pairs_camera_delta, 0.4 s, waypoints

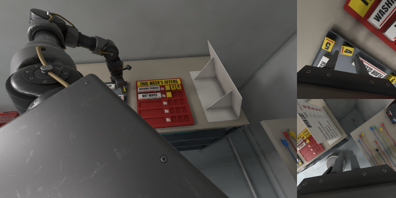R 596 5 293, 3 26 96, 96 27 -10, 20. L -183 -75 846, 0 53 85, 44 76 -48, 48. Base. Head 44 58. Camera 721, 0 -53 -85

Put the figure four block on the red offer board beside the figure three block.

R: position x=+0 y=+0 z=+0 | L: position x=+0 y=+12 z=+19 | base forward=+0 left=+0 turn_left=+0.0 | head pan=-0.1 tilt=+0.0
